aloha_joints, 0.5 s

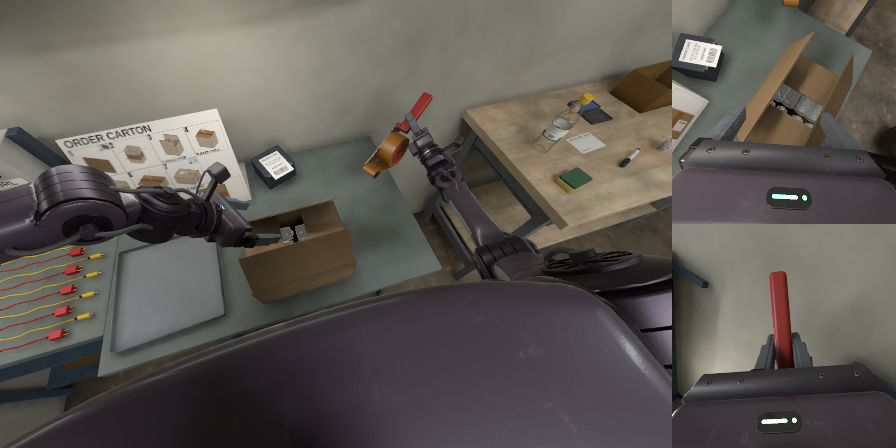R joints 19 30 -5 51 -3 39 87, 699 -452 203, 96 11 25, 27 -52 -81, 22. L joints 103 58 -115 129 -39 -6 94, 429 63 251, 27 -53 -81, -89 -45 0, 108. Torso joints 871. Base. Head -17 60. Camera 120 -21 715, 47 -15 -87, -30 -95 0
[1.805, 1.005, -2.000, 2.252, -0.680, -0.109, 1.633, 0.98, 0.325, 0.529, -0.090, 0.887, -0.050, 0.678, 1.517, 0.20, 0.871, 0.000, 0.000, 0.000, -0.302, 1.049]

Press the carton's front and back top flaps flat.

[1.806, 1.025, -2.004, 2.258, -0.676, -0.104, 1.619, 0.98, 0.312, 0.527, -0.085, 0.915, -0.046, 0.660, 1.518, 0.00, 0.871, -0.006, 0.042, -0.070, -0.303, 1.049]
